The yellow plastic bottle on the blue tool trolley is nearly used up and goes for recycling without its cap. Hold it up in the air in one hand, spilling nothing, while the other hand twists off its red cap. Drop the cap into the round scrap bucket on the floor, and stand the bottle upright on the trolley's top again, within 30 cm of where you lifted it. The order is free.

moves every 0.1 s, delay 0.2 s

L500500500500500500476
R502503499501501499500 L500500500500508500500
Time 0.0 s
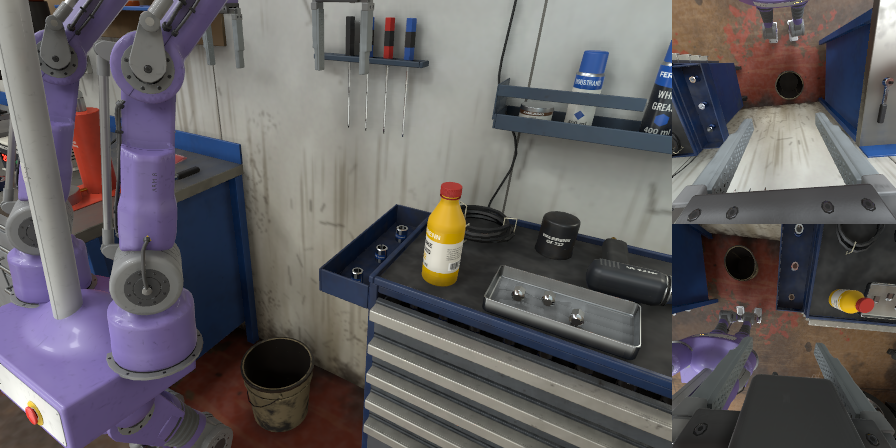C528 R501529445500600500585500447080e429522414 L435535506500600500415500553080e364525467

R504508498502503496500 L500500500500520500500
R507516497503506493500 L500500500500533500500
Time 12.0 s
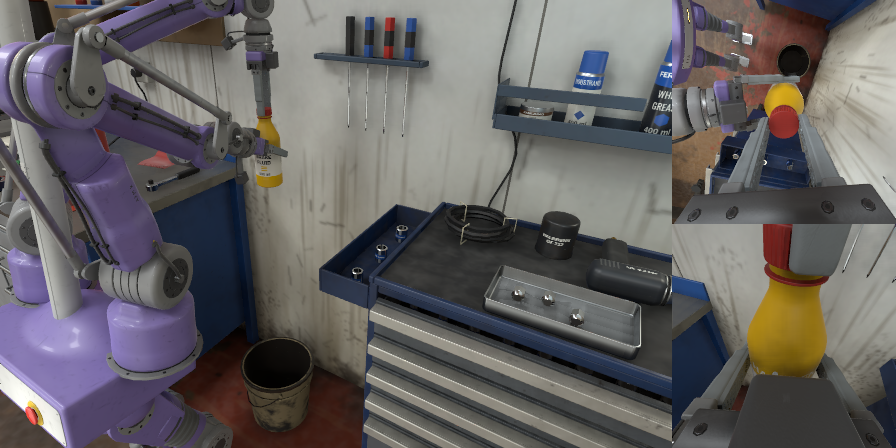C528 R456592524529542586595499469069e412524381 L454564518501600500501500600036e367527469

L499500500499444502500
L499500500499444501500
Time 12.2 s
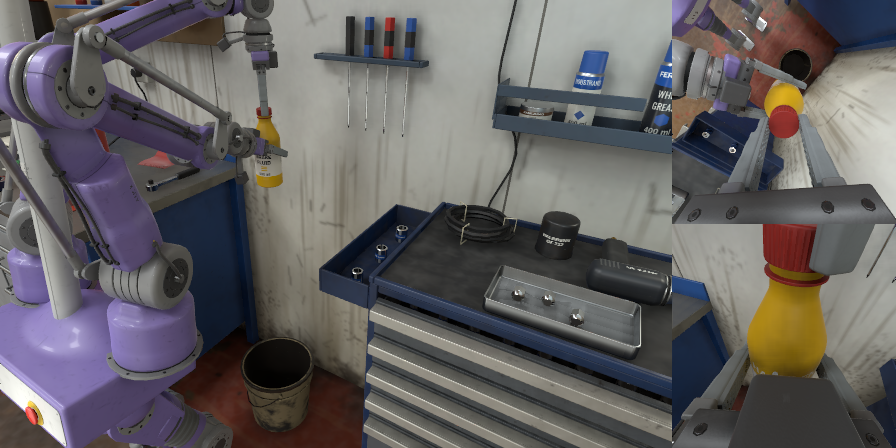C528 R456592524529542586595499469069e412524381 L454564518501600500461500592036e367527469

L498500500500444501500
L498500500500445501500
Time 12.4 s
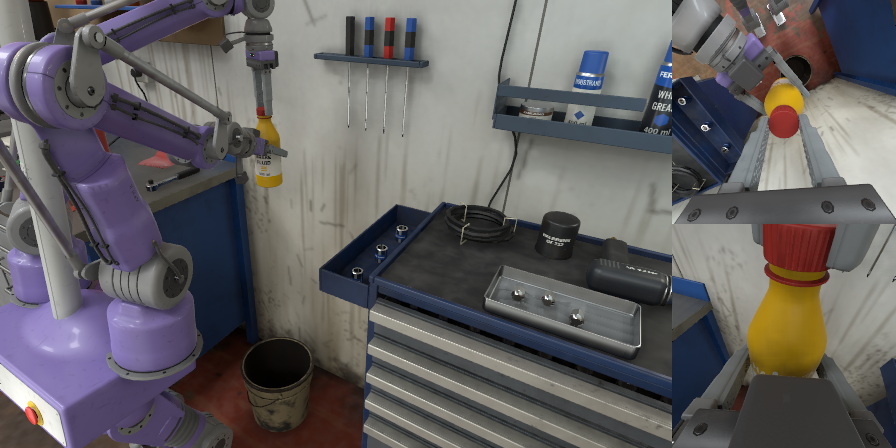C528 R456592524528542586595499469069e412524381 L454564518501600500427500569036e367527469

L498500500499445501500
L499500500499444501500
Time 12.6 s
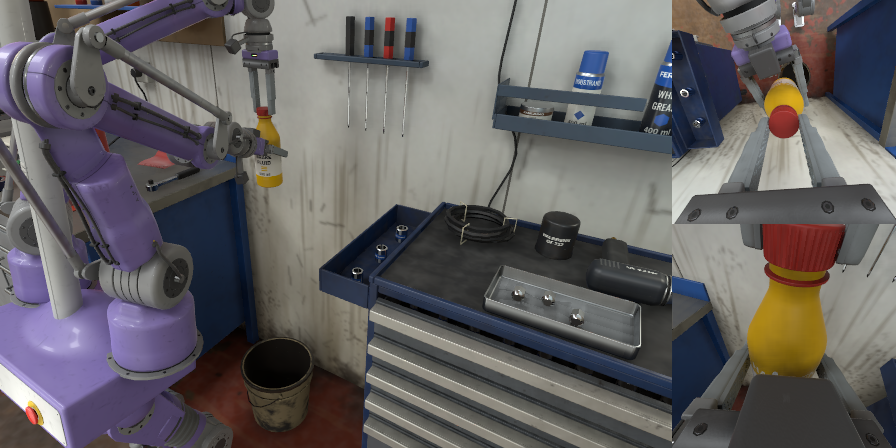C528 R456592524528542586595499469069e412524381 L454564518501600501406501535036e367527469

L499500500499444501500
L499500499499444501500
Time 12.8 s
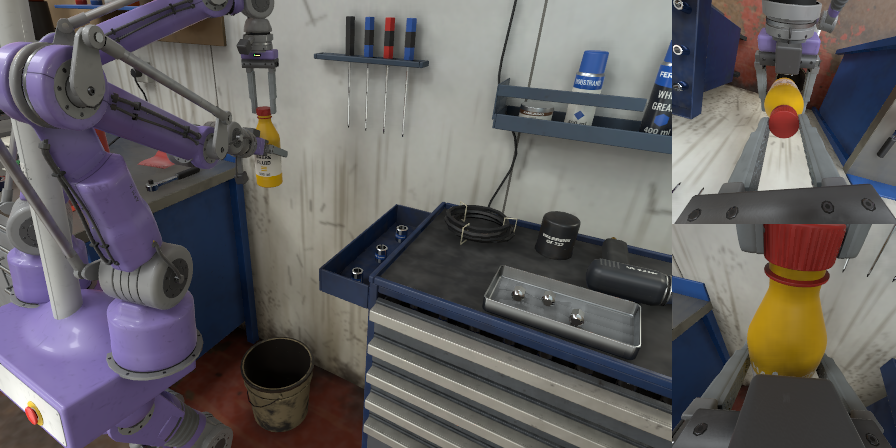C528 R456592524528542586595499469069e412524381 L454564518501600500400501495036e367527469

L499500499500446501500
L499500499500454501500
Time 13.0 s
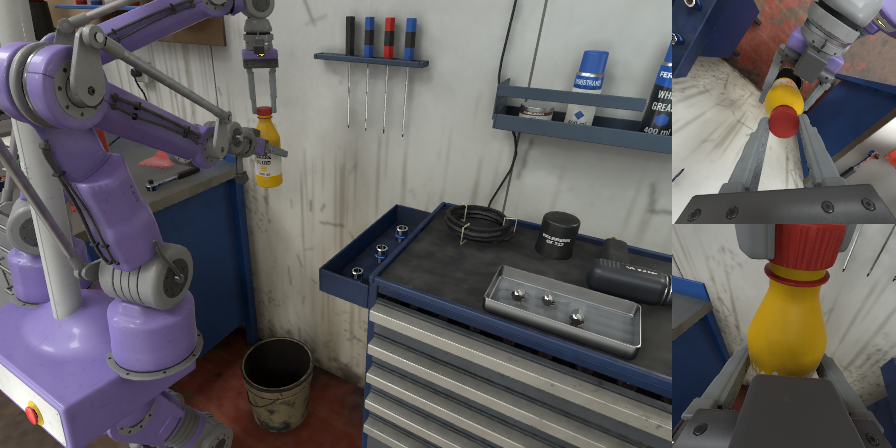C528 R456592524528542586595500469069e412524381 L454564518501600500410501456036e367527469

L499499500499464500500
L500495500499479500500
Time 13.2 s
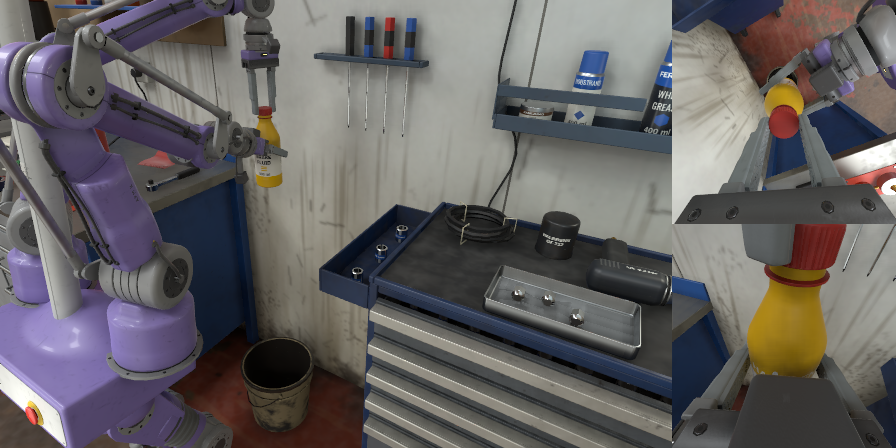C528 R456592524528542586595500469069e412524381 L454564518500600501431501428036e367527469

L500492500
hold
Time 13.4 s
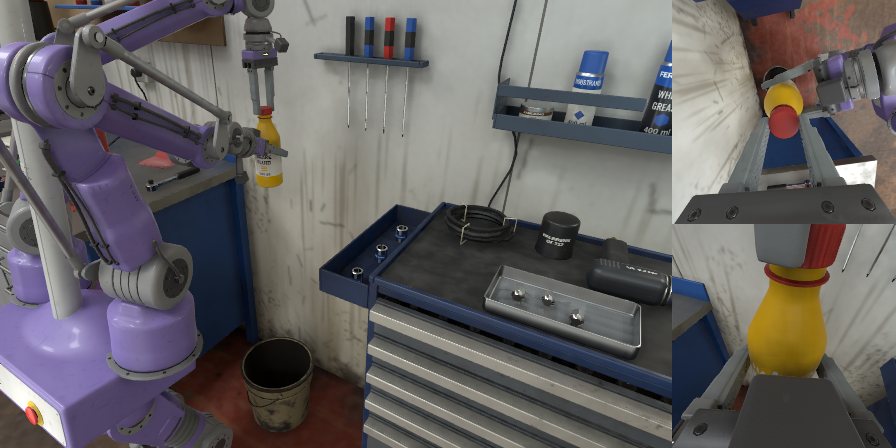C528 R456592524529542586595500469069e412524381 L454563518500600500445500417036e368527469

hold
L499500500
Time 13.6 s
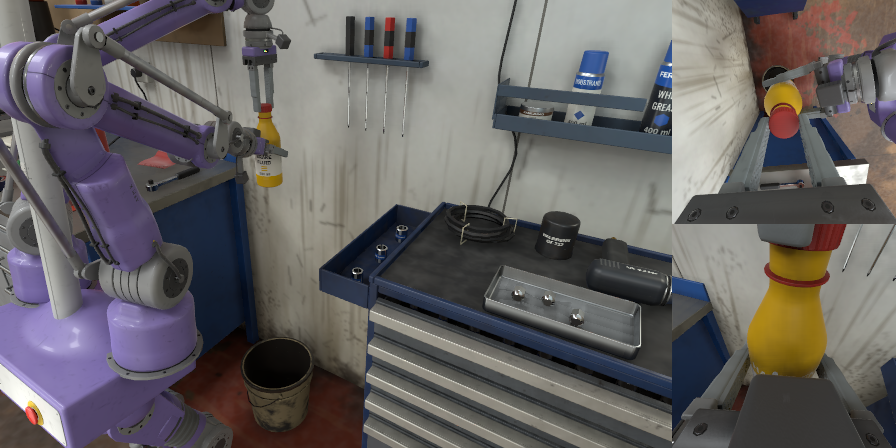C528 R456592524528542586595500469069e412524381 L454562518500600500446500416036e368527469

hold
L500498500
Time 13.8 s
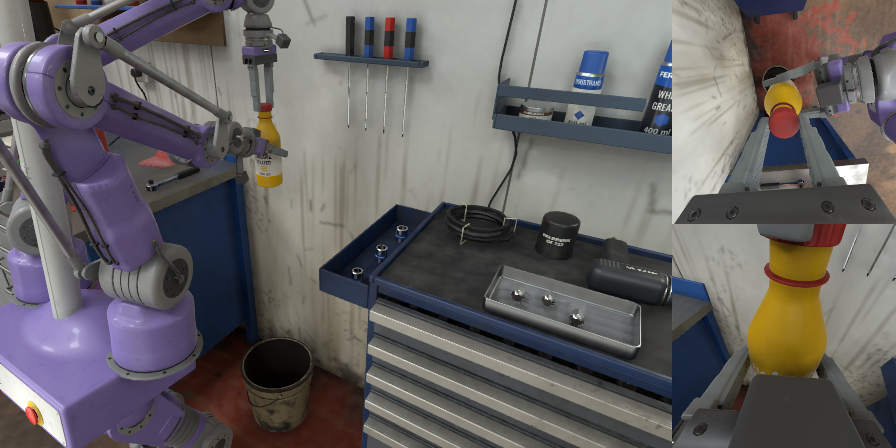C528 R456592524528542586595500469069e412524381 L454562518500600500445500416036e368527469

L500490500
R501500499 L499483502
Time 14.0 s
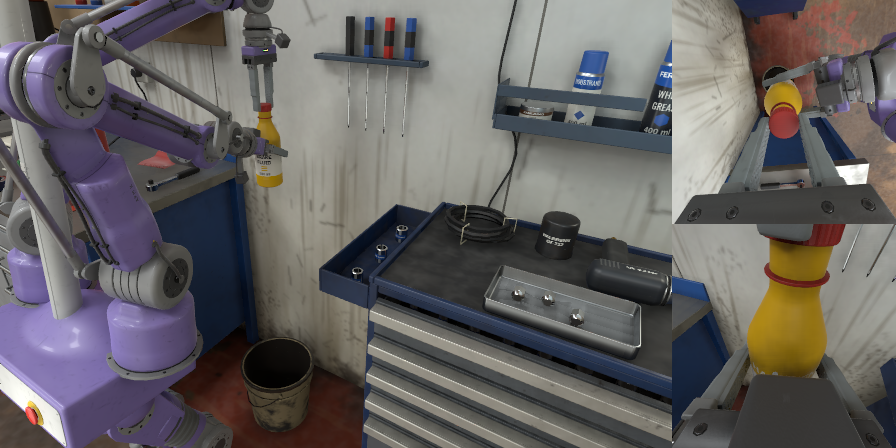C528 R456592524528542586595500469069e412524381 L453561518500600500445500416036e368527469

R507500493500502500500 L495483515
R515500486500505500500 L489490529
